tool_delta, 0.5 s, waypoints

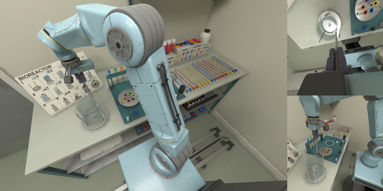R -294 369 396, 0 100 1, 91 0 42, 6. Base. Camera 710, 0 78 63, 100 0 0

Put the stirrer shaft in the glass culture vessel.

R495452597500500496494 B500500500
